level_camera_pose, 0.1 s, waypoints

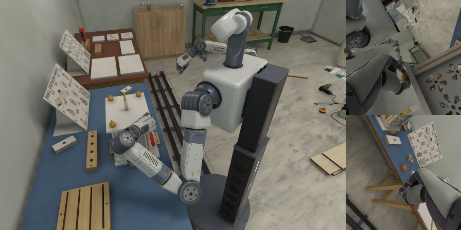R 44 716 1353, -18 94 30, -85 0 -52, 0, tips 14 41 124, 17 53 126, 7 44 68, -10 41 60, -21 41 55. L -137 641 769, -24 23 94, -97 -2 -24, 12, tips 17 -27 124, 16 -65 125, 7 -45 63, -10 -43 56, -22 -42 51. Base. Camera 895, -1 63 78, 100 1 0
R511679588482594530415500448000t500500500i500500500m500500500r500500500l500500500 L466660442476523594403498476012t500500500i500500500m500500500r500500500l500500500 B500500500

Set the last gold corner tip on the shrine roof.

R511679588482593531415500448000t501504499i501497499m500501499r500500499 L466661442476525594403498476000t502481494i502518494
